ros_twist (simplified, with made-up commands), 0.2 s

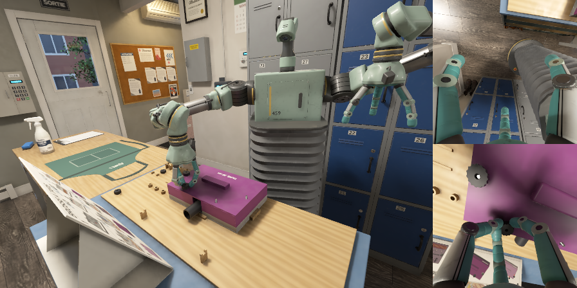R 455 -350 91, -1 0 -100, 56 83 0, 14, tips 0 -12 145, 13 10 147, -10 -12 138. L 342 223 288, 0 0 -100, 21 -98 0, 142, tips 0 82 147, 71 -41 147, -71 -41 147. Base. Camera 1006 -72 445, -91 -26 -34, -25 97 -7

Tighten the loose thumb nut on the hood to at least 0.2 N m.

right_twist: {linear: {x: 0.000, y: 0.000, z: 0.000}, angular: {x: 0.00, y: 0.00, z: 0.00}}
right_gripper: {position: 0.000}
right_thumb: {thumb_x: 0.000, thumb_y: -0.008, thumb_z: 0.005}
right_index: {index_x: -0.001, index_y: -0.014, index_z: -0.006}
right_middle: {middle_x: 0.006, middle_y: 0.045, middle_z: 0.020}
left_twist: {linear: {x: -0.002, y: -0.001, z: 0.001}, angular: {x: 0.00, y: 0.00, z: 0.00}}
left_gripper: {position: 0.142}
left_thumb: {thumb_x: 0.000, thumb_y: 0.000, thumb_z: 0.000}
left_index: {index_x: 0.000, index_y: 0.000, index_z: 0.000}
left_middle: {middle_x: 0.000, middle_y: 0.000, middle_z: 0.000}
cmd_vel: {linear: {x: 0.000, y: 0.000}, angular: {z: 0.00}}
